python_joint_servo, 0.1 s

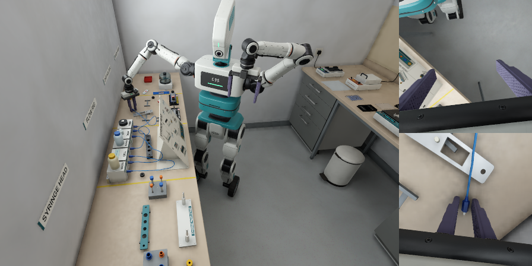R joints 20 112 -70 89 120 -46 83, 207 -662 12, 0 0 -100, 92 -40 0, 26. L joints -12 138 52 109 -35 98 -129, 306 213 409, 0 0 -100, 0 100 0, 128. Torso joints 402. Base. Camera 1316 441 985, -70 -33 -63, -43 90 2
right.servo_j([0.354, 1.953, -1.219, 1.558, 2.095, -0.805, 1.454])
right.gripper.move(0.026)
left.servo_j([-0.209, 2.413, 0.913, 1.894, -0.604, 1.708, -2.249])
left.gripper.move(0.128)
torso.move(0.402)
base.move(0.000, 0.000, 0.000)

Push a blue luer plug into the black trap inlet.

right.servo_j([0.354, 1.954, -1.219, 1.559, 2.095, -0.805, 1.454])
right.gripper.move(0.000)
